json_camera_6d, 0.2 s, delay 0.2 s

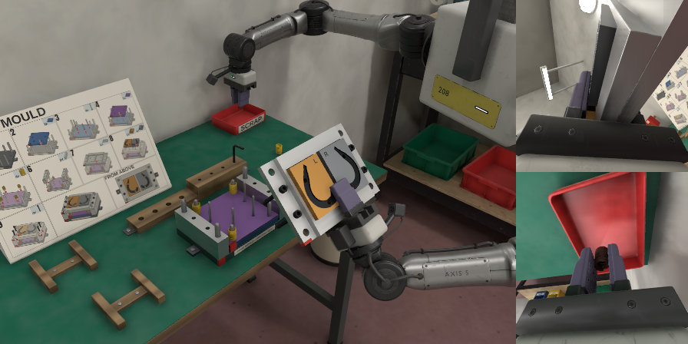R -56 -229 1532, 0 83 56, -70 -40 59, 18. L 134 34 855, -50 -87 1, -50 31 81, 30. Base. Camera 754, 1 -83 -56
{"right": {"position": [-0.056, -0.229, 1.532], "rotation": [-0.711, 0.390, -0.585, -0.703, -0.400, 0.588], "gripper": 0.018}, "left": {"position": [0.134, 0.034, 0.855], "rotation": [0.704, -0.398, 0.588, -0.503, 0.305, 0.809], "gripper": 0.030}, "base": [0.000, 0.000, 0.000]}

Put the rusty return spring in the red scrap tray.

{"right": {"position": [-0.059, -0.193, 1.553], "rotation": [-0.711, 0.390, -0.585, -0.703, -0.399, 0.588], "gripper": 0.000}, "left": {"position": [0.131, 0.024, 0.847], "rotation": [0.703, -0.393, 0.592, -0.521, 0.281, 0.806], "gripper": 0.000}, "base": [0.000, 0.000, 0.000]}
